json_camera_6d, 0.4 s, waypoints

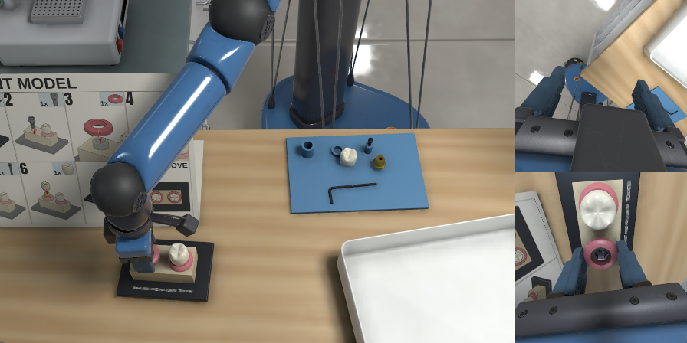R -189 138 1036, 1 51 86, 6 86 -51, 42. L 608 -89 940, 1 50 86, -83 49 -28, 94. Base. Camera 1039, -1 -51 -86
{"right": {"position": [-0.189, 0.138, 1.036], "rotation": [0.998, -0.060, 0.026, 0.064, 0.860, -0.506], "gripper": 0.042}, "left": {"position": [0.608, -0.089, 0.940], "rotation": [0.561, 0.711, -0.423, -0.828, 0.489, -0.275], "gripper": 0.094}, "base": [0.000, 0.000, 0.000]}

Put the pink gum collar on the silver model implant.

{"right": {"position": [-0.187, 0.140, 1.039], "rotation": [0.998, -0.062, 0.022, 0.064, 0.861, -0.505], "gripper": 0.032}, "left": {"position": [0.608, -0.089, 0.940], "rotation": [0.561, 0.711, -0.423, -0.828, 0.489, -0.275], "gripper": 0.094}, "base": [0.000, 0.000, 0.000]}
